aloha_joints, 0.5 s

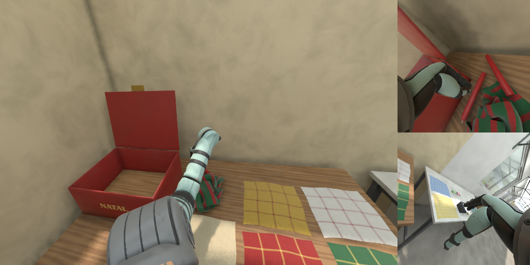R joints 54 66 -35 113 70 -77 66, 560 -230 1107, 29 6 -96, 94 19 29, 81, tips 13 -10 103, 18 89 104, 3 90 105. L joints 15 41 47 81 32 -129 114, 274 732 945, 8 3 -100, 52 -85 1, 0, tips 12 -35 104, 18 -42 105, 3 -41 105. Torso joints 297. Base. Head 69 26. Camera 65 87 1455, 29 84 -46, 93 -36 -7
[0.259, 0.717, 0.821, 1.420, 0.555, -2.252, 1.985, 0.00, 0.012, -0.035, 0.104, 0.018, -0.042, 0.105, 0.003, -0.041, 0.105, 0.945, 1.149, -0.609, 1.970, 1.222, -1.343, 1.157, 1.00, 0.013, -0.010, 0.103, 0.018, 0.089, 0.104, 0.003, 0.090, 0.105, 0.297, 0.000, 0.000, 0.000, 1.199, 0.450]

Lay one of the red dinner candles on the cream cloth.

[0.350, 0.608, 0.877, 1.421, 0.412, -2.397, 2.072, 0.00, 0.013, -0.038, 0.103, 0.018, -0.040, 0.105, 0.003, -0.040, 0.104, 0.943, 1.150, -0.608, 1.971, 1.223, -1.342, 1.157, 1.00, 0.013, -0.010, 0.103, 0.018, 0.089, 0.104, 0.003, 0.090, 0.105, 0.297, 0.000, 0.000, 0.000, 1.199, 0.450]
